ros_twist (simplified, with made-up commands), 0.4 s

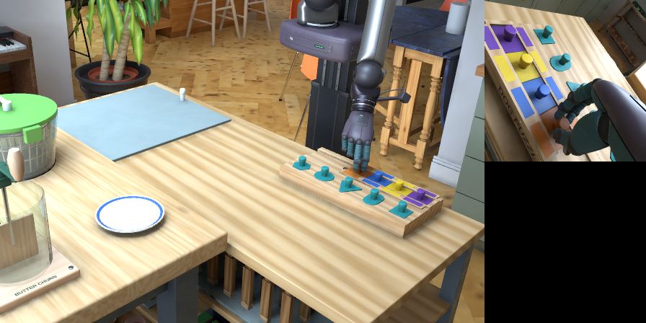R 385 434 60, 0 0 -100, 85 52 0, 12, tips 15 33 124, 25 58 126, 5 61 125, -10 43 56, -22 42 51. Base. Camera 1577 1157 751, -64 -62 -46, -71 70 4

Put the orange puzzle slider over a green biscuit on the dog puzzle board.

twist: {linear: {x: 0.000, y: 0.000, z: 0.000}, angular: {x: 0.00, y: 0.00, z: 0.00}}
gripper: {position: 0.032}
thumb: {thumb_x: -0.001, thumb_y: -0.048, thumb_z: 0.004}
index: {index_x: 0.005, index_y: 0.045, index_z: 0.003}
middle: {middle_x: 0.000, middle_y: 0.043, middle_z: 0.003}
ring: {ring_x: 0.000, ring_y: -0.006, ring_z: 0.010}
little: {little_x: -0.002, little_y: -0.003, little_z: 0.007}
cmd_vel: {linear: {x: 0.000, y: 0.000}, angular: {z: 0.000}}
